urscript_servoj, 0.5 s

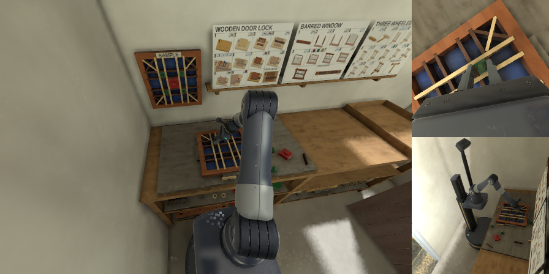R joints 14 59 74 42 54 -116, 601 -12 75, 15 52 -84, 96 -27 0, 29. Torso joints 545. Base. Head -8 48. Camera 20 142 769, 66 -10 -74, -15 -99 0
servoj([0.2483, 1.0261, 1.2913, 0.7295, 0.9472, -2.0199])
rq_move(189)
set_torso([0.545])
set_base([0.000, 0.000, 0.0000])
set_head([-0.1476, 0.8365])

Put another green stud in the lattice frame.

servoj([0.4091, 0.9558, 1.2798, 0.4632, 1.0109, -1.9823])
set_base([0.000, 0.000, 0.0001])
